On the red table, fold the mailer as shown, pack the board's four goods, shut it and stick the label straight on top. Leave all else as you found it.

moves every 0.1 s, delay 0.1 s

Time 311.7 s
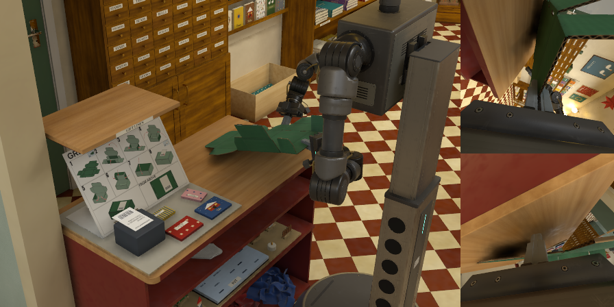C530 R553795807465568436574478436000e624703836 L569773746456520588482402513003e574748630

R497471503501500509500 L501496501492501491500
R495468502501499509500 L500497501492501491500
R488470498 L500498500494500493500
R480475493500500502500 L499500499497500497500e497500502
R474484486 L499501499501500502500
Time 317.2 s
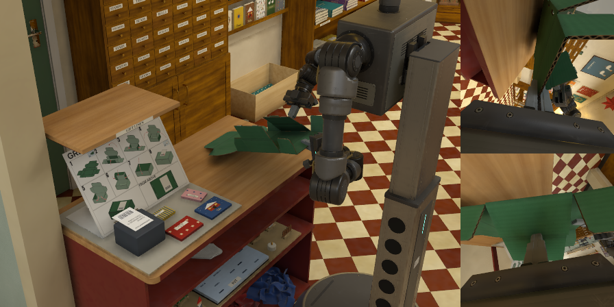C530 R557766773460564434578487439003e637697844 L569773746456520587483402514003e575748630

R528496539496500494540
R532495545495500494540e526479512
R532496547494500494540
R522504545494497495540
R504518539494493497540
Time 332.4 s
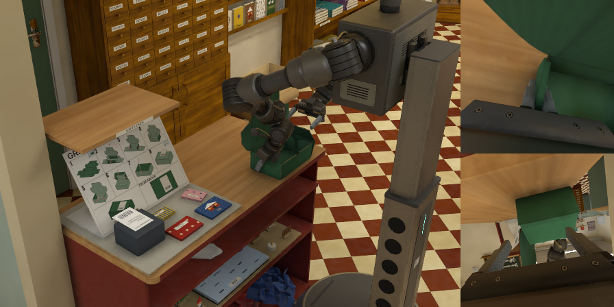C530 R570779799443529424581503441110e656709840 L527801745465590527562500579009e506702695

R510499501527484503500
R509499499529483502500
R509500501529483502500
R509500501529483503500e491472511
R509499502529483503500e491475509
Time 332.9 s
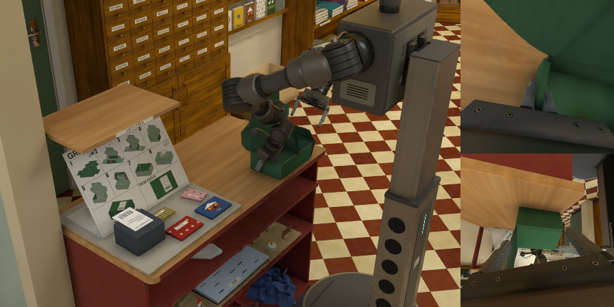C530 R577778802459559431591529470110e654694848 L527801745465590527562500579009e506702695

R508498502529484503500e492477508
R507498503529484503500
R507498503529484503500
R507497503528484503500
R507498503528484503500
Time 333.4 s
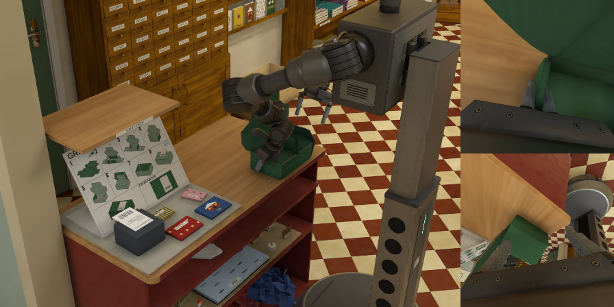C530 R581777803470585458591539514110e650683851 L527801745465590527562500579009e506702695

R505499502528484503500
R504501501529484502500
R503502501529484503500
R502503500529484503500
R502503499529484503500
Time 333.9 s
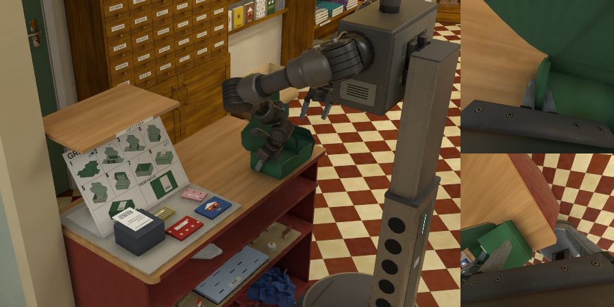C530 R584777804471596495579527555110e641681850 L527801745465590527562500579009e506702695

R501503498528485503500e452511484
R500502498523488502500
R499501499517491502500
R499501500509495501500
hold
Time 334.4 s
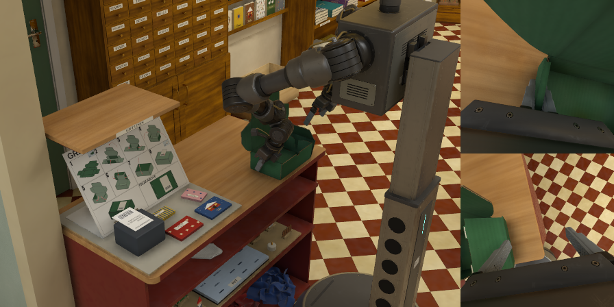C530 R585777803463589526562502579110e621686843 L527801745466590527562500579009e506702695

R500501501501500500500 L499504501
hold
hold
hold
hold
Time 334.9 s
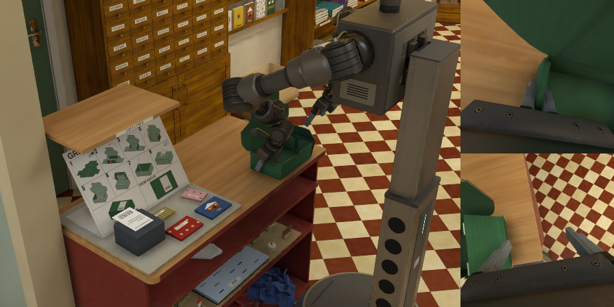C530 R585778803462588528560500580110e619687841 L527802745466590527562500579009e506702695

R494501490500500500460
R487502479500500500460
R477503466500500499460e431500456
R471503460500501499460e420491443
R469504463501501500472e430489444
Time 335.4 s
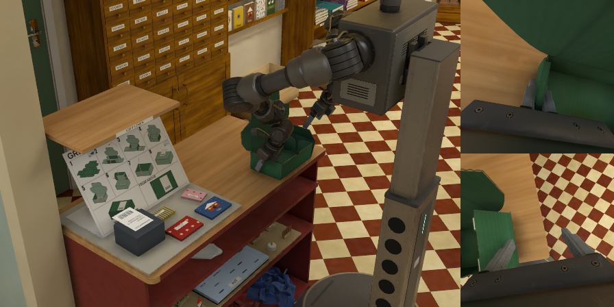C530 R581779796462588528560501580087e605689833 L527801745465590527562500579009e506702695

R472508470e456496458
R477514479
R480519486
R484523495
R485526502e514518507
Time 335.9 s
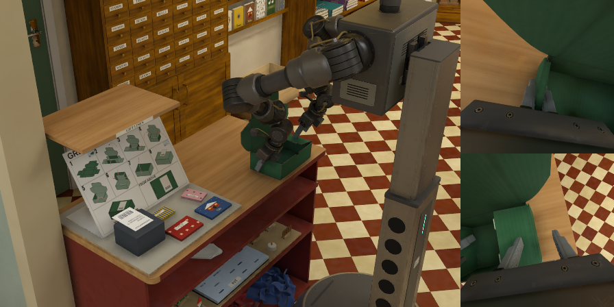C530 R568784781463588529561500579059e585689813 L527802745465590527561500579009e506702695

R487527507e521520513
R488528510e524522514
R489526510e521519512
R491522509500499500500e518516508
R494513506e511509505
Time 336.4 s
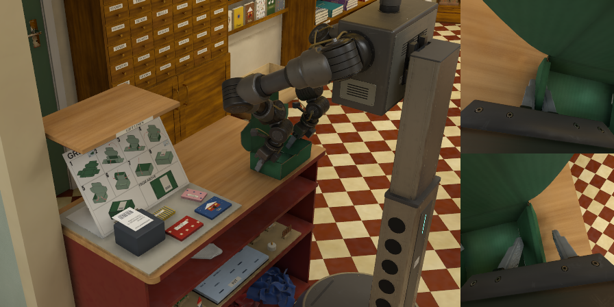C530 R562796783463588529561500579059e593698817 L527802745465590527561500579009e506702695

R498506503
hold
hold
hold
R500501501500500500460
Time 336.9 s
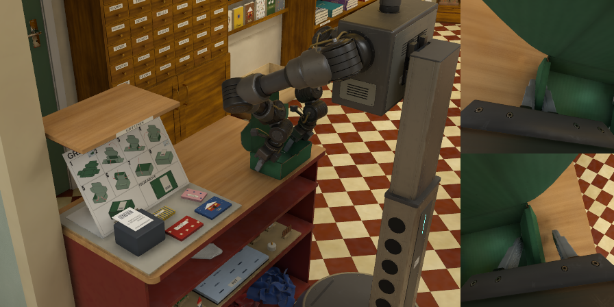C530 R560799785462588528560500580059e596700818 L527802745466590527561500579009e506702695

R500500501500500500460
R499500501500500500460
R499500501500500499460
R500501502500500499462
hold
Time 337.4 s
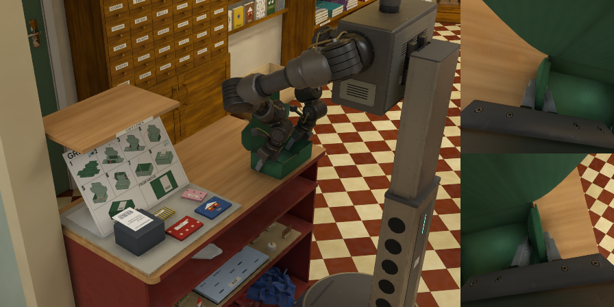C530 R560799784462588527560501580025e596700818 L527801745466590527562500579009e506702695

R502502503
R501502501502500499500
hold
hold
hold
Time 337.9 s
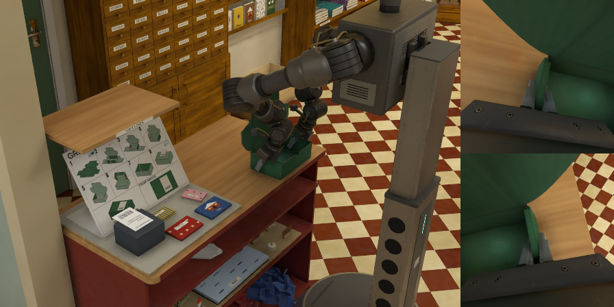C530 R561799785463588529561500579009e596700819 L527801745465590527561500579009e506702695

R499508498500500500497
R499514498
R499518498
R499520498499500500507e506512497
R499518499
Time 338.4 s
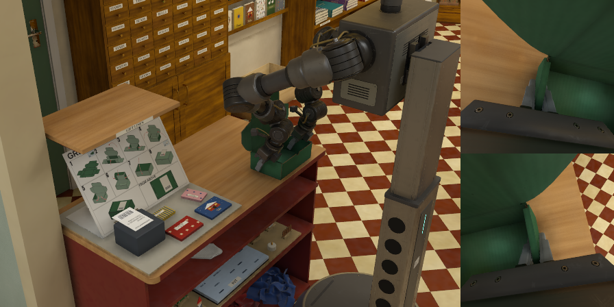C530 R561801785464589528561499580009e596701818 L527801745465590527561500579009e506702695

R498513499501500503500
R497508500e504509497
R497504500e506509499
R497503500e505508499
hold
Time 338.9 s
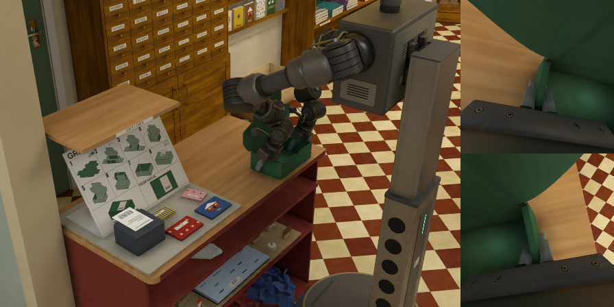C530 R561802785466590526561500580009e599702820 L527801745465590527561500579009e506702695

hold
hold
hold
L498508500502501503537
L498511500
L498514500
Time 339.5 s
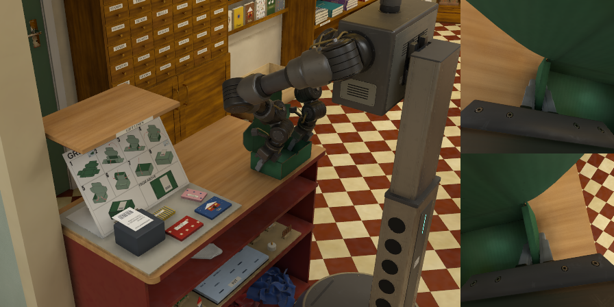C530 R561801785466590526561500580009e600703820 L527801745465590527561500579009e506702695

L499517500
L498517500
hold
L497515500504500505500
L497512500
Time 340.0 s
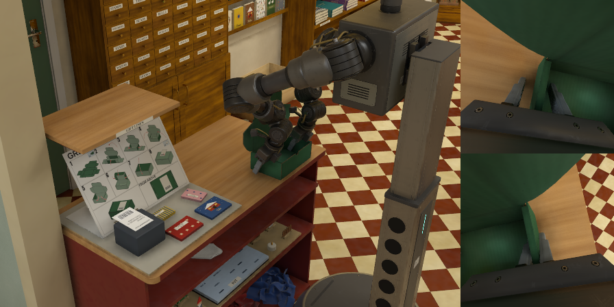C530 R561802785466590526561500580009e599703820 L528802745467591525561500579046e506702695

L498501499
L501488497
L508472492e498497500
L514460488504499502500e497494500
L510458484504494494500
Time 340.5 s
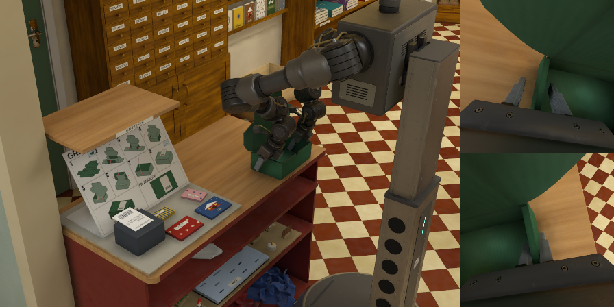C530 R561801785465590526560500580009e600703820 L530795742465589528561500579046e505702694

L501464480504487486500
L492474478504482479500
L488482479504481476500
L486484481505480475500
L487484483505480476500
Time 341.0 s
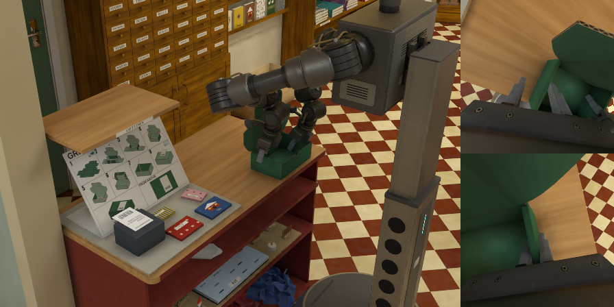C530 R561801785465590526560500580009e600703820 L529781732484595528537479591046e495695678

L487485485505480476500
L485487488505480475500
L482489493506481475500
L479490499506481475500
L478492505505481476500
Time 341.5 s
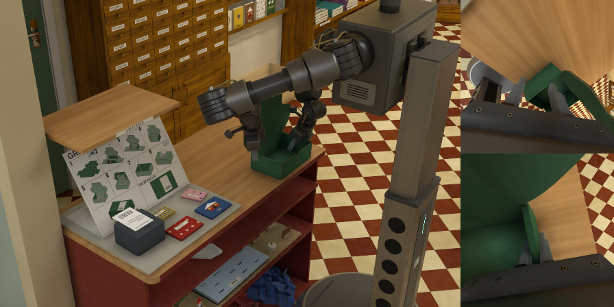C530 R561801785465590526560500580009e599703820 L521774726513592537492464593046e490689649

L477494510505480476500
L476495513505480476500
L474495514505480475500
L473494515505481475500
L475495515505481476500
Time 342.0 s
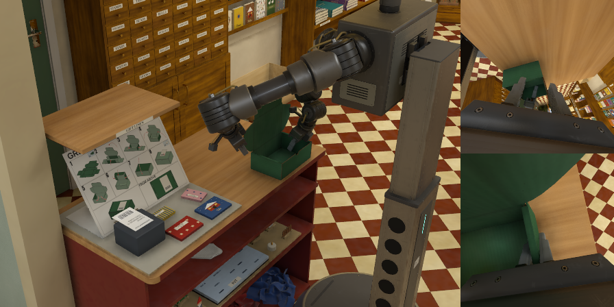C530 R561801785465590526560500580009e599703820 L509771731534578553447469579046e492690638

L478497518505480476500
L482499521505480476500
L490502526505480476500
L498505528505482478500
L515508523503490484500e510521509
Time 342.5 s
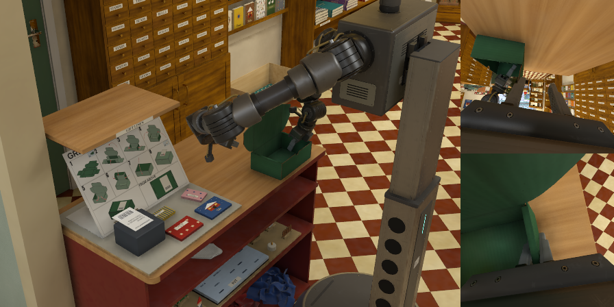C530 R561801785465590526560500580009e600703820 L501770741541556572416492553046e495698639

L530508514501499492500
L539508507501508498500
L543509504501513499500
L542507510503511498500
L540505521506506496500
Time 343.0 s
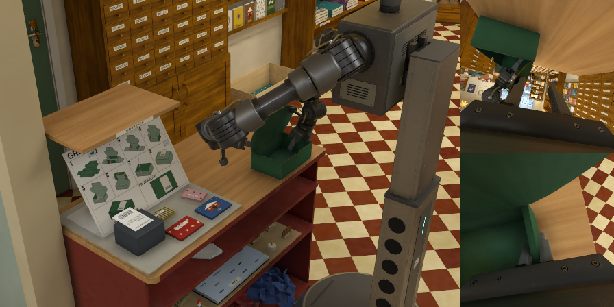C530 R561801785465590526560500580009e600703820 L516773746550549571418500558046e498705644

L528502527507502494500
R496503500503500504500 L515501528507501494500
L505500519505500496500
hold
hold
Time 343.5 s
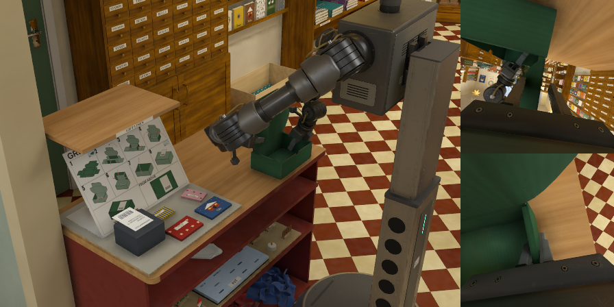C530 R561801785466590526560500580009e600703820 L525774757557538573421500561047e502712653

L499500501
hold
R496506500502500504537 L495500495500500500540
R496509500 L487501484500500500540
R497512500 L479500470500500500540
